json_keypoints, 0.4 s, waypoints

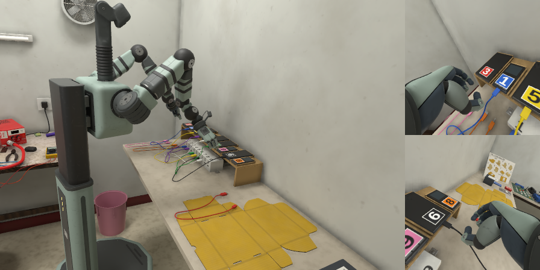R 454 -301 167, 45 -13 -88, -28 -96 0, 9, tips 14 24 91, 15 55 92, 5 37 62, -8 34 55. L 576 133 181, 38 -24 -90, -53 -85 0, 11, tips 14 -23 90, 15 -56 92, 5 -36 62, -8 -34 55. Base. Camera -411 -1117 647, 65 68 -33, 74 -67 8
{"right": {"points": [399.7, -285.1, 273.5, 457.6, -287.1, 167.4, 449.5, -314.6, 167.4], "thumb": [14.4, 24.3, 90.6], "index": [14.9, 54.5, 91.7], "middle": [5.1, 36.7, 62.1], "ring": [-8.3, 34.0, 55.2]}, "left": {"points": [530.6, 161.4, 288.3, 567.7, 120.0, 180.8, 584.1, 146.3, 180.9], "thumb": [14.4, -22.8, 90.2], "index": [14.8, -56.2, 91.6], "middle": [5.3, -36.4, 62.3], "ring": [-8.2, -33.8, 55.1]}, "base": [0.0, 0.0, 0.000]}

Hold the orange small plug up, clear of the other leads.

{"right": {"points": [395.6, -284.7, 282.4, 454.1, -283.9, 176.3, 444.3, -317.2, 176.2], "thumb": [14.4, 20.3, 90.6], "index": [13.8, 58.5, 91.7], "middle": [5.0, 37.0, 61.8], "ring": [-8.3, 33.6, 54.5]}, "left": {"points": [502.7, 135.4, 228.7, 526.6, 109.3, 113.0, 538.1, 138.0, 113.0], "thumb": [14.4, -22.6, 90.2], "middle": [5.3, -36.2, 61.6], "ring": [-8.3, -33.8, 55.2]}, "base": [0.1, 0.0, 0.000]}
